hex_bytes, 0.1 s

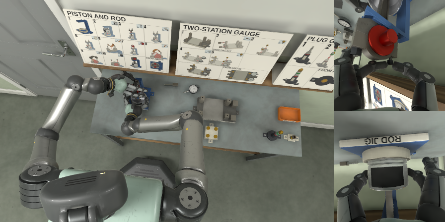R -166 1250 429, 11 50 86, -99 1 12, 77, tips 0 -52 145, 23 78 145, 0 43 145, -23 77 145. L -158 1085 464, 66 65 37, -52 3 86, 9, tips 0 15 129, 23 -78 145, 0 -11 131, -23 -80 145. Base. Camera 1307, 0 96 27, 100 0 0

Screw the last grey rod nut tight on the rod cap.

800800800800800800824800800800800800800800800800800800800800800800800800800E058008008008008008008007F1801800800800800800800
